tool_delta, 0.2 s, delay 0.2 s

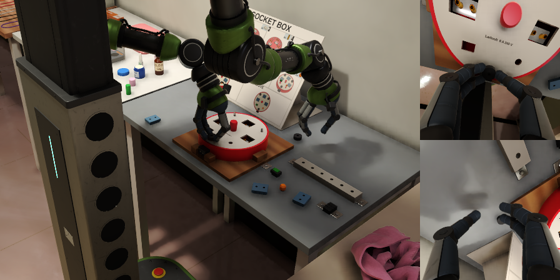R 310 769 1236, -7 100 -1, -98 -7 -17, 33, tips 0 -25 146, 12 24 146, -12 24 146. L 11 764 1195, 0 100 0, 78 1 -62, 15, tips 0 17 144, 12 -16 147, -12 -15 146. Base. Camera 836, 0 55 84, 100 -1 0

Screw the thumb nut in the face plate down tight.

R500500500500500500501t500499500i500500500m500500500 L500500499501500552485t500479490i500519492m500515494
